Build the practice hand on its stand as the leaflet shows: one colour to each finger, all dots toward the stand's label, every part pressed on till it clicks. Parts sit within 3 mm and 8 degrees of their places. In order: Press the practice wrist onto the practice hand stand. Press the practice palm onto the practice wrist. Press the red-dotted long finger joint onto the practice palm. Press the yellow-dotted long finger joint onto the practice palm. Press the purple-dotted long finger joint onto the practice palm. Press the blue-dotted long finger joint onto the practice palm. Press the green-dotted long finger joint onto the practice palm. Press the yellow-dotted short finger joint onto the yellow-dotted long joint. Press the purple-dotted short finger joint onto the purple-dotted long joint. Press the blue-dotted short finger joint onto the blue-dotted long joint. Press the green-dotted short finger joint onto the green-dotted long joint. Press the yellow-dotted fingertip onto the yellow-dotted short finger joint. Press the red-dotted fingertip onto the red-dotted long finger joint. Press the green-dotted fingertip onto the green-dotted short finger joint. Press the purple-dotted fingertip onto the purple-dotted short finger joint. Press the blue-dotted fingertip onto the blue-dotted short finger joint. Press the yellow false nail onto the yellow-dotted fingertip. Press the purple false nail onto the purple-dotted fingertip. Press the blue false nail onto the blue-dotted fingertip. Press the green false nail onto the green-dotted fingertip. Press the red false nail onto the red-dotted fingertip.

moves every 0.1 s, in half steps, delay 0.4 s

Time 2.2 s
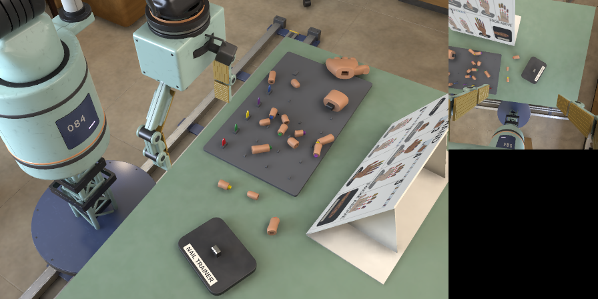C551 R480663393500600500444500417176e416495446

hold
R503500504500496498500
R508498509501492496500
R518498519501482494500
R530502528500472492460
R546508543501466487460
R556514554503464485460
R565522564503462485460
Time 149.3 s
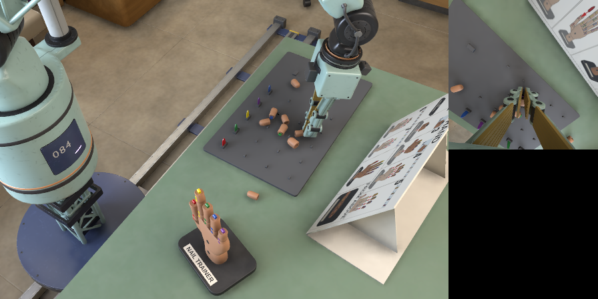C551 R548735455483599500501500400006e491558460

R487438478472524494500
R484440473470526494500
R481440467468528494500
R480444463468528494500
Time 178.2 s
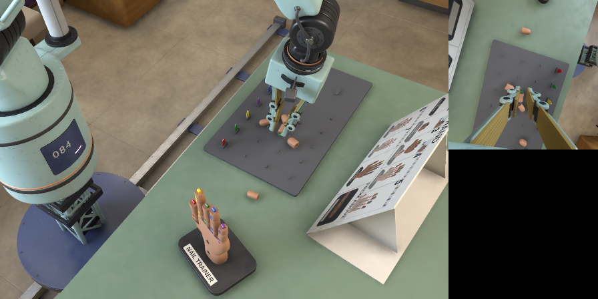C551 R527725450487598513413482545020e476542450

R497536505
R497526505
R498516502
R498508500
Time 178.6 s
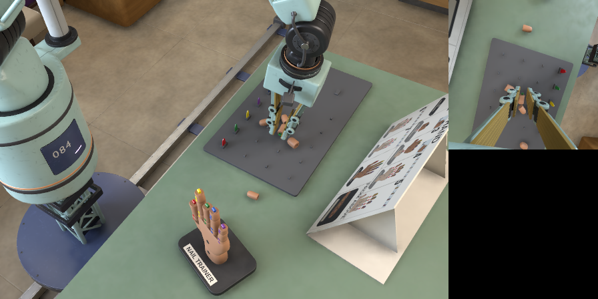C551 R527730451489599512412484545020e478545450

R500506500
R500504500
R500504500
hold
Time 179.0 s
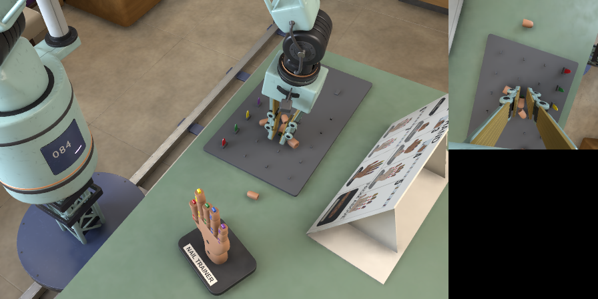C551 R527734451489599512412485545019e481547450

R500504500500500500480
hold
hold
hold
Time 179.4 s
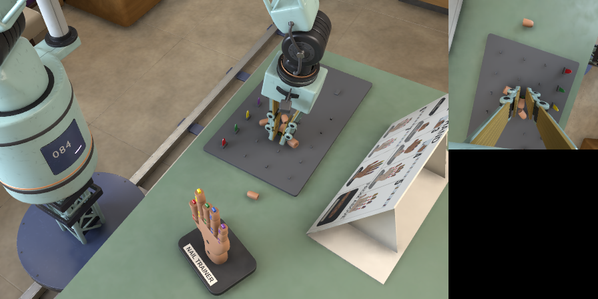C551 R527734451489599512412485545019e481547450

hold
hold
hold
hold
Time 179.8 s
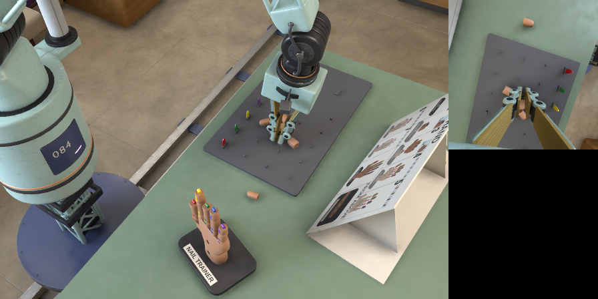C551 R527735451490599512412485545007e481547450

R498490500
R498478498498500502500
R495454495493502506500
R494434491488502511500
R488414480479504519500
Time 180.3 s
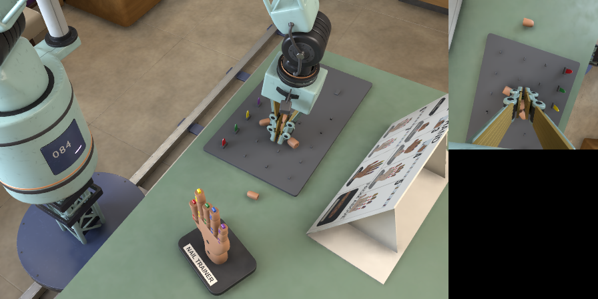C551 R527734451489599512412485545006e480547450

R482404465472506522500
R478402452467506527500
R474404444465506528500
R471412439463506528500
